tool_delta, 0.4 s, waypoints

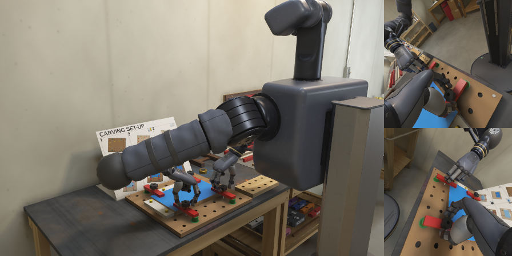R 129 575 1204, 0 100 0, -91 0 -42, 34, tips 17 22 124, 24 71 126, 5 71 125, -10 42 56, -22 42 51. L -22 575 1072, 0 100 -1, -95 -1 -30, 34, tips 15 -22 124, 24 -70 125, 6 -71 125, -10 -42 58, -22 -41 53. Base. Camera 628, 0 26 96, 100 0 0

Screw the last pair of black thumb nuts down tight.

R499500500499500415502t499500500i500501500m501500500r500499508l501498504 L500500499501500414496t500496500i499501500m500503501r500502509l501502507 B500500500
